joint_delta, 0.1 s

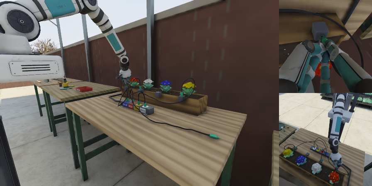R joints -15 54 83 54 22 -77, 743 269 953, 36 42 -83, 58 60 55, 7, tips 0 -6 144, 10 -2 152, 10 10 146, -9 11 146, -10 -2 152. Torso joints 791. Base. Camera 27 -643 1119, 68 70 -22, 72 -70 -3

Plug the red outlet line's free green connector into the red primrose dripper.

R500517491514495485493t500511492i466511478m484482484r515482485l535511477
